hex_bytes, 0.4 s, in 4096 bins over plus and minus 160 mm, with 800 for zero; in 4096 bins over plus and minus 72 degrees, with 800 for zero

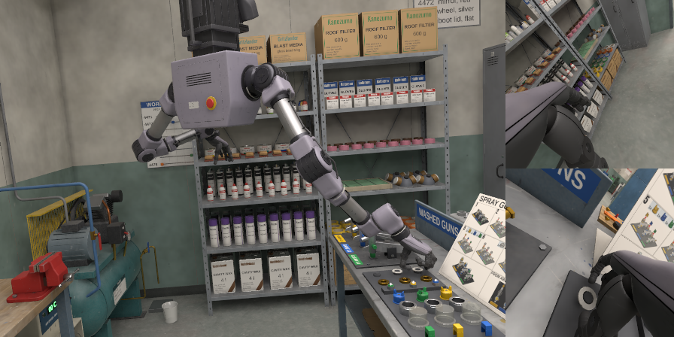R 522 569 1342, -3 100 0, 99 3 -16, 28, tips 16 17 109, 24 76 110, 5 43 74, -11 40 66, -27 38 60. L -169 220 2093, 0 100 0, -61 0 -79, 96, tips 15 12 123, 26 -105 124, 5 -106 125, -16 -106 122, -40 -102 103. Base. Camera 583, -1 13 99, 100 8 0

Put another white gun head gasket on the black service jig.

800800800800800800D2280082E8007F97A9800800800800800800800800800800800800800800800800000800800800800800800800800800800800800800800800800800800
